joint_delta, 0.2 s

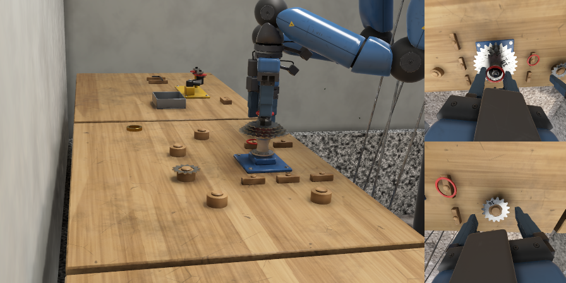R joints 3 -15 113 0 -98 -16, 343 -230 59, 0 0 -100, 21 -98 0, 85. L joints -31 7 105 0 -112 16, 414 15 138, 0 0 -100, -26 -96 0, 41. Torso joints 828. Base. Camera 836 1271 430, -22 -94 -27, -97 22 3

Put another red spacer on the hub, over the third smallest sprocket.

R499500500500500501500 L500499499500502500488 B500500500
